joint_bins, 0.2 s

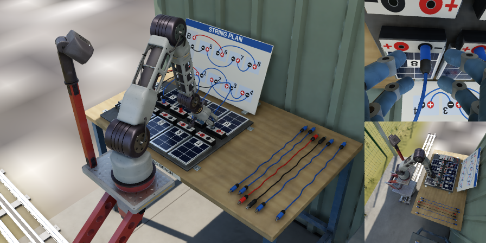R joints -12 40 129 9 -25 -93, 768 103 102, 57 6 -82, -10 99 0, 43, tips 18 -29 147, 18 30 147, -18 23 146, -18 -23 146. Torso joints 513. Camera -415 -1007 1267, 55 60 -58, 71 -70 -6

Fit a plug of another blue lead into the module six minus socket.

130 110 139 130 142 122 87 128 128 128 128 128 128 128 128 128 128 128 128 128
